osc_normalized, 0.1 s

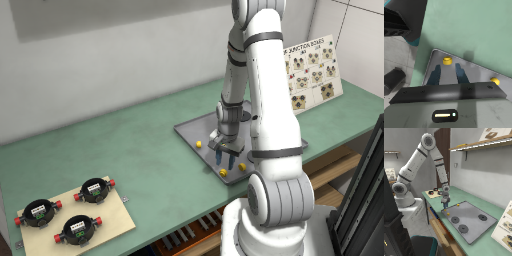R 171 -355 57, 0 0 -100, 91 -41 0, 36. Base. Camera 189 457 824, 9 -79 -60, -99 -12 0

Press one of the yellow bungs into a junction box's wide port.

[0.000, 0.000, 0.000, 0.000, 0.000, 0.000, 0.35, 0.000, 0.000, 0.000]
